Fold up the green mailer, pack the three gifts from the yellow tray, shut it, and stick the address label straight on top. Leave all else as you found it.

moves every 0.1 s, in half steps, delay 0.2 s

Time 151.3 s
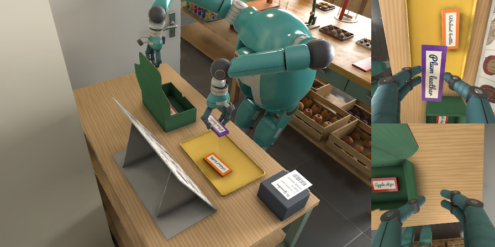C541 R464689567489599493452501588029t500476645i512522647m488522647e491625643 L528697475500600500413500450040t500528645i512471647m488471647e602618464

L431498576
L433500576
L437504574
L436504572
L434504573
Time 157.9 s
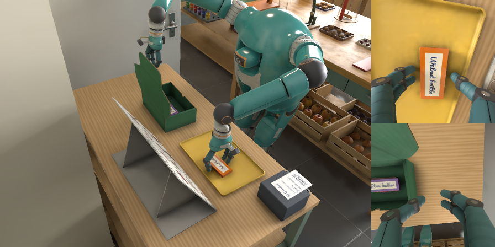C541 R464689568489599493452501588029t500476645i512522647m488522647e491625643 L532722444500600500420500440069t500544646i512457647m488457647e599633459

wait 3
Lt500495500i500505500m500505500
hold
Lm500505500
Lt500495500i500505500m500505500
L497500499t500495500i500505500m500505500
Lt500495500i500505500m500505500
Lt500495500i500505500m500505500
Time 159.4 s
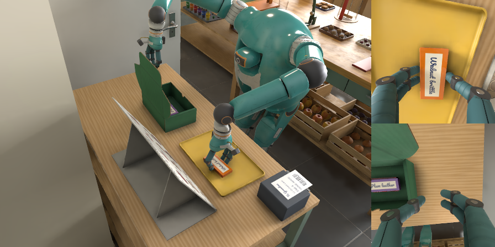C541 R464689568489599493452501588029t500476645i512522647m488522647e491625643 L532722444500600500420500441047t500532646i512468647m488468647e599633459

Lt500490498i500506499m500505499
Lm500506499
Lt500490498i500507499m500507499
L500502500i500508499m500508499
hold
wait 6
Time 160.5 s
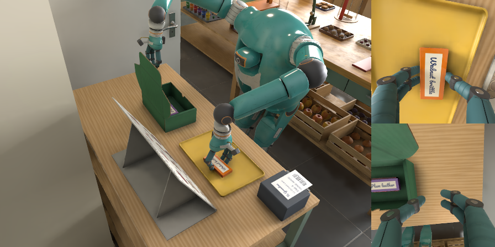C541 R464689568489599493452501588029t500476645i512522647m488522647e491625643 L532722444500600500420500440045t500531646i512469647m488469647e599633459

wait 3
L500480500
L500456500
L499430503
L496420509
L482422529500504500500
L468434551500506500500
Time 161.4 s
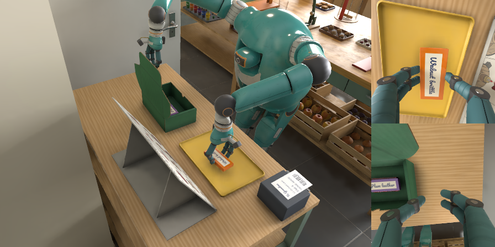C541 R464689567489599493452501588029t500476645i512522647m488522647e491625643 L532711444500600500420499441045t500531646i512468647m488469647e601629459

L456456572499506498500
L450474585499508498500e452478526
L446484590500510500500e446480530
L446486590501510502500
L448492589502508499500
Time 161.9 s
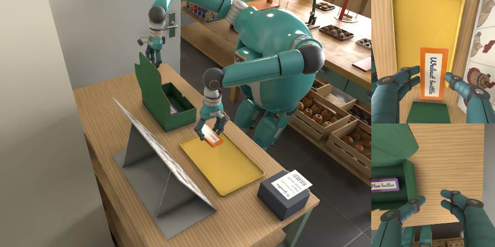C541 R464689567489599493452501588029t500476645i512522647m488522647e491625643 L522698461500600499416500446045t500531646i512468647m488469647e596622464

L447492587502506499500
L448496586
L451500582
L451502582e443498545
L450504580e447500548
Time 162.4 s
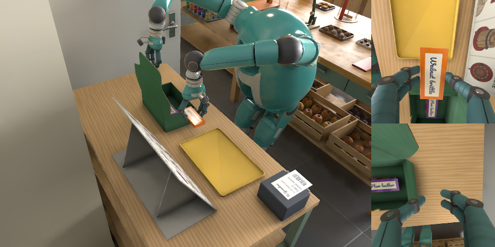C541 R464689567489599493452501588029t500476645i512522647m488522647e491625643 L508696485501600500413500450045t500531646i512468647m488469647e581620473

L452506579e446504550
L453506581
L453506581
L453506581499502503500
L453510578
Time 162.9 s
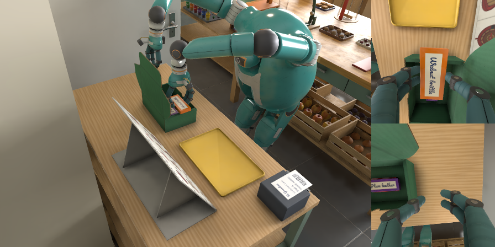C541 R464689567489599493452500588029t500476645i512522647m488522647e491625643 L494698507501600500413501450045t500531646i512469647m488469647e565621486

L456518572
L469542550
L485562523
L494566506
L497554499
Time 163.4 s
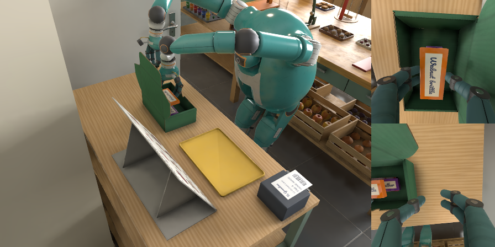C541 R464689568489599493452501588029t500476645i512522647m488522647e491625643 L484705525500600500413500451045t500531646i512469647m488469647e553627501

L500538500
L500522500
L502510499
hold
hold
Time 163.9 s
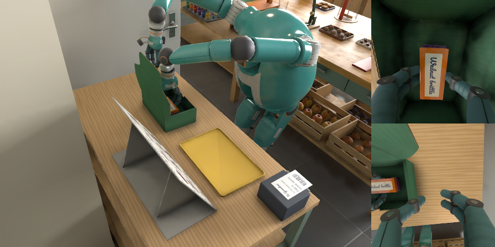C541 R464689568489599493452501588029t500476645i512522647m488522647e491625643 L483715525499600500413499451045t500531646i512469647m488469647e551634501

hold
L500502500t500493499i500506499m500505499
L500498500t500498500i500502500m500502500
Lt500501500i500499500m500499500
L500496500t500502500i500498500m500498500
L500468500t500503500i500496500m500496500
R499496498500498500500 L500438500t500504500i500495500m500495500
R500482488502484503500 L502424499t500505500i500496500m500496500
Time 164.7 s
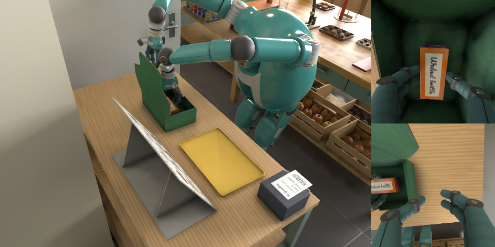C541 R464689567489599493452501588029t500476645i512522647m488522647e491625643 L483715525500600500413499451048t500533646i512467647m488467647e551634501

R500468477505468504500 L503426501
R499452466507454508500 L502436499m500499500
R498446462507448508500 L499452498e505476509
R499464475506464506500 L500474500e501484509
hold
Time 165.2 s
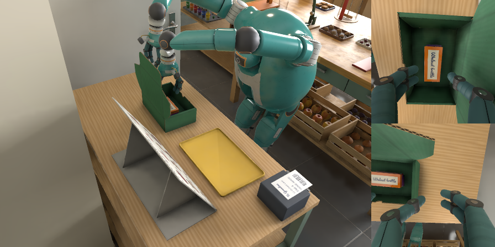C541 R464682563486599493435496575029t500476645i512523647m488523647e491623639 L484697525499600500413499451058t500538646i512463647m488463647e554625501

R500500500500498500500
hold
R501496497500496500500 L502500499500502500500t500495500i500504500m500504500
R499472482505474504500 L508500493497514499500t500488500i500512500m500512500
R498448464507452508500e511478463 L515500486496530500500t500488500i500512500m500512500
